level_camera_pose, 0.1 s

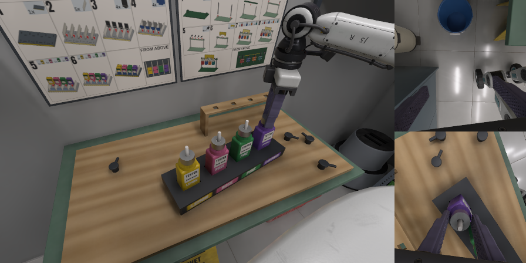R 216 341 440, 0 100 0, -19 0 -98, 44. L -400 409 -122, 0 100 0, 85 0 53, 128. Base. Head -32 42. Camera 507, 0 67 75, 100 0 0
R554585360500600500481500402044 L400602219500600500585500553128 B500500500 E500500

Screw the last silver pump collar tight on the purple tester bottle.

R554585360500600500527500404044
